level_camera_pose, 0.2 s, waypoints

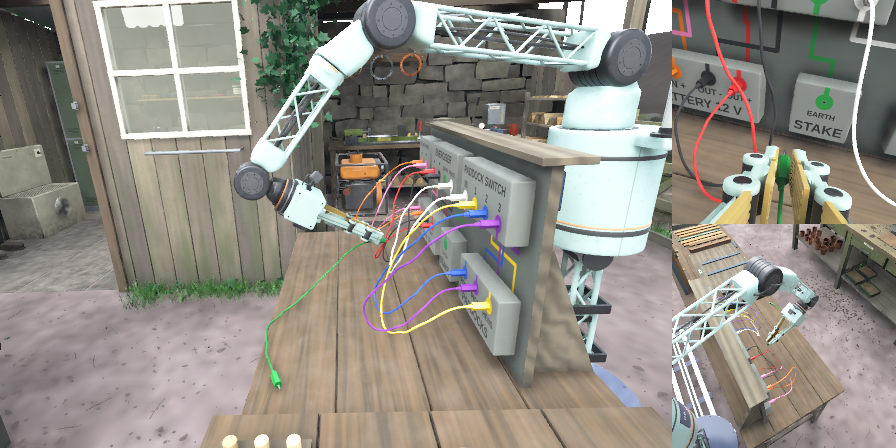R 83 350 955, 86 49 14, 15 2 -99, 13. Camera 494, -1 32 95, 100 4 0
R521587489586549514515502401013

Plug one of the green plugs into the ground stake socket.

R535588487587550501501500400000
